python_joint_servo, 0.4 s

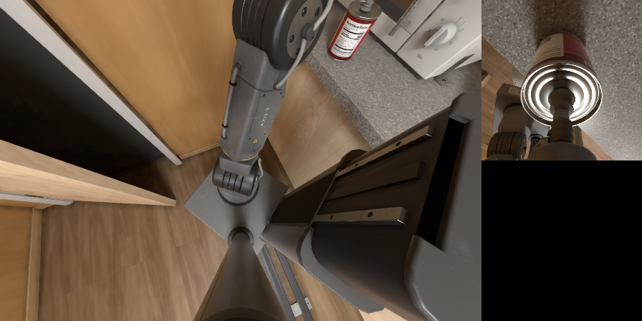R joints 72 19 -36 62 11 102 -47, 7 -461 1021, 0 0 -100, -84 -54 0, 0. Torso joints 218. Base. Camera -28 106 1248, 21 -30 -93, -81 -58 0
arm.servo_j([1.256, 0.330, -0.629, 1.084, 0.195, 1.779, -0.822])
arm.gripper.move(0.000)
torso.move(0.218)
base.move(0.000, 0.000, 0.000)

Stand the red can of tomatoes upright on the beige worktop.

arm.servo_j([1.248, 0.324, -0.629, 1.104, 0.190, 1.765, -0.819])
arm.gripper.move(0.040)
